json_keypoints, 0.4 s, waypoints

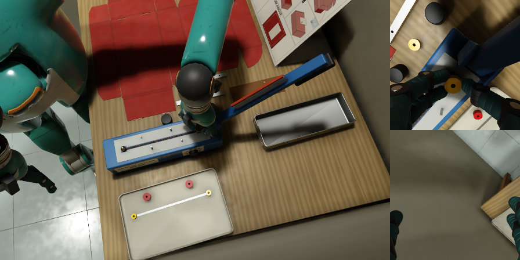R 391 -91 285, 20 -43 -88, -27 84 -48, 126, tips 0 -75 146, 12 74 147, -12 74 147. L 406 317 98, 1 0 -100, 97 24 1, 14, tips 0 16 145, 12 -15 146, -12 -16 146. Base. Camera 643 172 829, -30 17 -94, 58 81 -5
{"right": {"points": [366.8, -38.6, 390.2, 411.3, -151.7, 319.7, 371.4, -29.6, 250.1], "thumb": [0.0, -74.9, 145.6], "index": [11.5, 73.6, 146.7], "middle": [-11.5, 73.6, 146.7]}, "left": {"points": [404.7, 317.0, 217.9, 423.2, 321.3, 98.2, 389.7, 313.1, 97.7], "thumb": [0.0, 16.1, 145.2], "index": [11.5, -14.5, 146.4], "middle": [-11.5, -16.4, 146.1]}, "base": [0.0, 0.0, 0.000]}

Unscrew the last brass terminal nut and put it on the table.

{"right": {"points": [366.8, -38.7, 390.2, 411.4, -151.7, 319.6, 371.5, -29.6, 250.0]}, "left": {"points": [404.7, 315.2, 217.8, 422.4, 304.9, 98.0, 390.0, 326.2, 97.7], "thumb": [0.0, 18.4, 145.1], "index": [11.5, -15.9, 146.2], "middle": [-11.5, -17.9, 146.0]}, "base": [-0.1, 0.0, 0.000]}
